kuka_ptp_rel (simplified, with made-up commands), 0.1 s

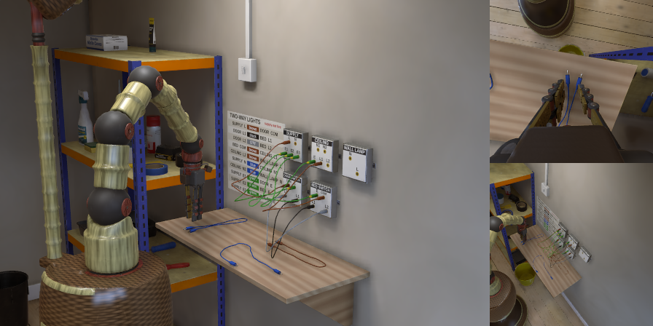R joints -13 12 36 86 0 46 -158, 580 129 68, -2 0 -100, 15 99 0, 30. Torso joints 198. Base. Camera -1266 -1382 854, 80 55 -24, 57 -82 0

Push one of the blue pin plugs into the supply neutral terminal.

PTP_REL {A1 0.11, A2 -0.07, A3 0.02, A4 0.07, A5 0.00, A6 -0.02, A7 -0.12}
